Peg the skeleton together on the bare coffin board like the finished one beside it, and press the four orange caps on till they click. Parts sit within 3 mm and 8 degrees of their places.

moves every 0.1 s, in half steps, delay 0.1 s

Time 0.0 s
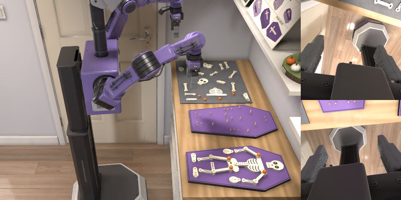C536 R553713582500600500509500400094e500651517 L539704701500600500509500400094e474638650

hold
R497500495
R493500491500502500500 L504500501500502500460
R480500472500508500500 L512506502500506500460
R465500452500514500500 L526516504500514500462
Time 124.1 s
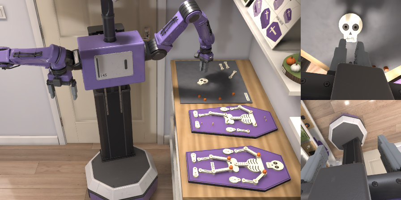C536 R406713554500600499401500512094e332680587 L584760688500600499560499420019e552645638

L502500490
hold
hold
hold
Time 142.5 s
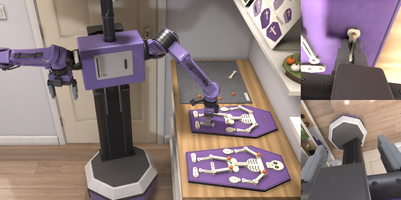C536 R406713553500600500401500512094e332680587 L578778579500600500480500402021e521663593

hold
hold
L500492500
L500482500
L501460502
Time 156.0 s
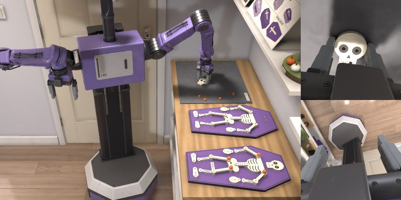C536 R406713553500600500401500512094e332680587 L587779686500600500571500429057e567658639

L508456498500502500500
L522430494500504500500
L550412483500512500500
L574410474500518500500e469486453
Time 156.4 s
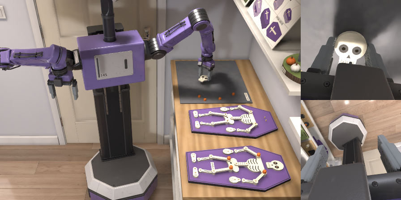C536 R406713553500600500401500512094e332680587 L589771686500600500570500428057e564655636

L603428464500526500500e488502466
L622454459500530500500e510518484
L636480455500534500500
L640494453500534500500
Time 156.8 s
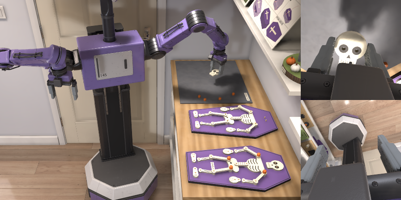C536 R405713552500600500401500512094e332680587 L607759679500600500557500418057e561655629

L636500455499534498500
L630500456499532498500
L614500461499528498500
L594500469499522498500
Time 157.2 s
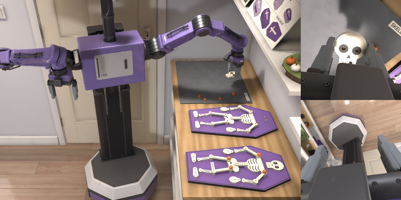C536 R406713553500600500401500512094e332680587 L631759672499600500540500408057e568662632

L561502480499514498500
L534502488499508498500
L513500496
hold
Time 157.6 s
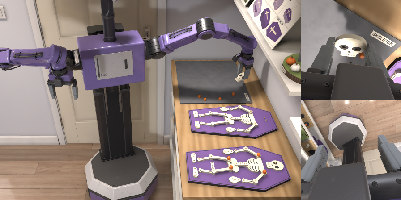C536 R406713553500600500401500512094e332680587 L642759668500600500531500405048e573668636

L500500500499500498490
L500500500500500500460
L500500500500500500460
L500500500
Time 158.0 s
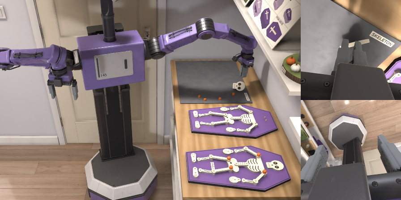C536 R406713553500600500401500512094e332680587 L642759668500600500531500405000e573668636

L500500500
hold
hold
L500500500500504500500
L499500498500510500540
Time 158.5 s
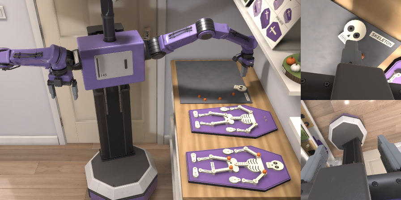C536 R406713553500600500401500512094e332680587 L642759668500600500531500405000e573668636

L500500496500528500540
L499500494500546500540
L500510491500566500533
L500522491500578500500
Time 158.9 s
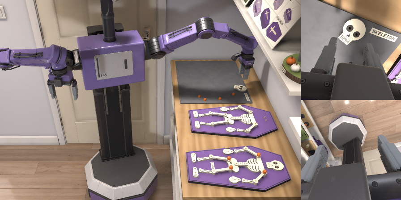C536 R406713553500600500401500512094e332680587 L642759667500600500512500401065e573667637

L500536491500578500500
L502542490500568500500
L502538495500546500500
L500524496500526500500
